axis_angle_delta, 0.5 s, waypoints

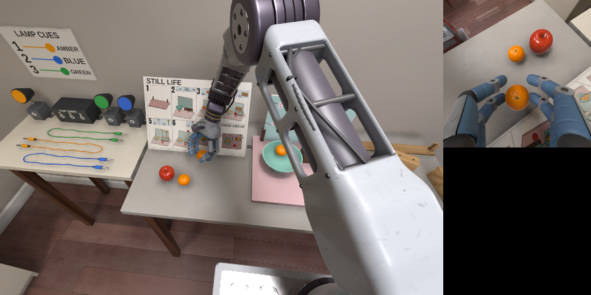R 670 329 77, -42 28 -86, 56 83 0, 32, tips 18 -24 146, 18 24 146, -18 28 148, -18 -28 148. Base. Camera 194 198 703, 64 7 -77, 10 -99 0

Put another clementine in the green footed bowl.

position: 0.2 -12.0 4.0; rotation: 0.02 -0.01 -1.00 12.3; gripper: 3.3; thumb: 0.0 0.0 0.0; index: 0.0 0.1 0.0; middle: 0.0 -1.0 -0.2; ring: 0.0 0.9 -0.2
base: 0.0 0.0 0.0
